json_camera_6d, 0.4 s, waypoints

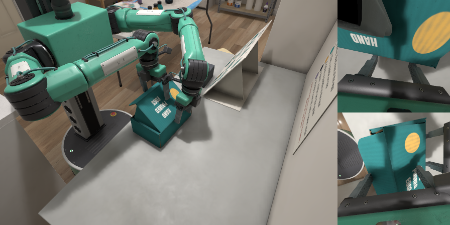R -52 -81 841, 13 75 65, 79 32 -53, 105. L 59 9 847, -15 72 68, 59 -49 65, 74. Base. Camera 689, -1 -70 -71
{"right": {"position": [-0.052, -0.081, 0.841], "rotation": [0.604, -0.576, 0.551, 0.787, 0.320, -0.528], "gripper": 0.105}, "left": {"position": [0.059, 0.009, 0.847], "rotation": [-0.796, -0.494, 0.349, 0.586, -0.488, 0.646], "gripper": 0.074}, "base": [0.000, 0.000, 0.000]}

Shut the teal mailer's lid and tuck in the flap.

{"right": {"position": [-0.044, -0.077, 0.837], "rotation": [0.603, -0.577, 0.551, 0.773, 0.254, -0.581], "gripper": 0.104}, "left": {"position": [0.059, 0.009, 0.847], "rotation": [-0.797, -0.494, 0.347, 0.585, -0.489, 0.647], "gripper": 0.074}, "base": [0.000, 0.000, 0.000]}
